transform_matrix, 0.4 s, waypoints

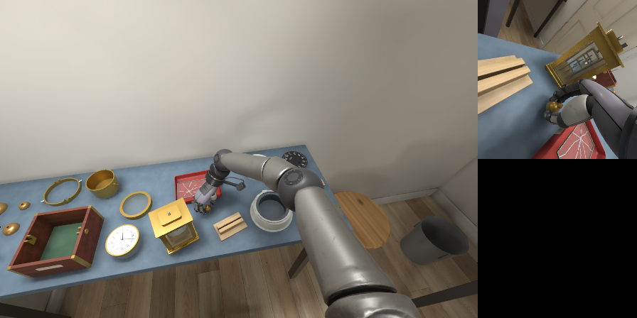R 515 29 26, 0 0 -100, -50 87 0, 17, tips 13 23 104, 20 53 105, 5 54 105, -8 35 48. Base. Camera 130 -15 692, 66 -12 -74, -18 -98 0
matrix: -0.869 -0.495 0.003 0.515 -0.495 0.869 -0.001 0.029 -0.002 -0.003 -1.000 0.026; gripper: 0.017; thumb: 0.013 0.023 0.104; index: 0.020 0.053 0.105; middle: 0.005 0.054 0.105; ring: -0.008 0.035 0.048
base: 0.000 0.000 0.000

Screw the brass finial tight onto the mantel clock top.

matrix: -0.869 -0.495 0.002 0.515 -0.495 0.869 -0.001 0.029 -0.001 -0.002 -1.000 0.116; gripper: 0.003; thumb: 0.014 0.033 0.102; index: 0.019 0.047 0.103; middle: 0.005 0.050 0.104
base: 0.001 0.000 -0.001
